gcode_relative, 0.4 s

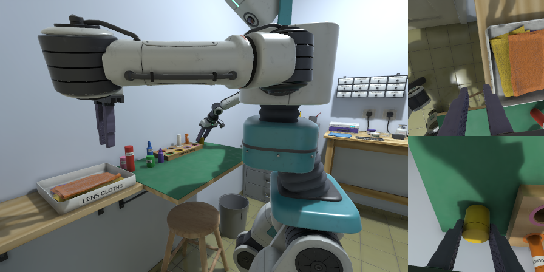R 492 -578 38, 51 -26 -82, 45 89 0, 42. L 514 193 202, 7 -2 -100, 94 -32 7, 25. Base. Camera 71 628 336, 31 -93 -21, -95 -31 -1

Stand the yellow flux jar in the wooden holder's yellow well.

T1 G91 G1 X-1.0 Y1.0 Z10.0 A0.0 B0.0 C0.0 S38.4
